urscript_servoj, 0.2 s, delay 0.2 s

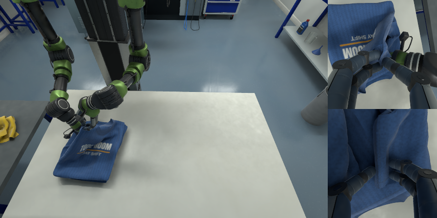R joints -20 -7 96 28 -67 120, 418 -61 860, 2 -10 -100, -29 -95 9, 21, tips 0 -19 145, 12 19 146, -12 18 147. L joints -7 -7 117 62 -92 87, 445 28 1045, 27 -41 -87, -29 -90 33, 0, tips 0 8 143, 12 -11 145, -12 -6 146. Torso joints 768. Base. Camera 766 426 1677, -58 -6 -81, -11 99 0
servoj([-0.3509, -0.1260, 1.6761, 0.4940, -1.1684, 2.0897]) # right
rq_move(213) # right
set_thumb([0.000, -0.019, 0.145]) # right
set_index([0.012, 0.019, 0.146]) # right
set_middle([-0.012, 0.018, 0.147]) # right
servoj([-0.1188, -0.1231, 2.0487, 1.0784, -1.6105, 1.5248]) # left
rq_move(255) # left
set_thumb([0.000, 0.008, 0.143]) # left
set_index([0.012, -0.011, 0.145]) # left
set_middle([-0.012, -0.006, 0.146]) # left
set_torso([0.768])
set_base([0.000, 0.000, 0.0000])

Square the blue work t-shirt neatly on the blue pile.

servoj([-0.3449, -0.1296, 1.6793, 0.4955, -1.1713, 2.0838]) # right
rq_move(241) # right
set_thumb([0.000, -0.011, 0.146]) # right
set_index([0.012, 0.013, 0.146]) # right
set_middle([-0.012, 0.010, 0.147]) # right
set_thumb([0.000, -0.007, 0.137]) # left
set_index([0.012, 0.000, 0.141]) # left
set_middle([-0.012, 0.007, 0.140]) # left
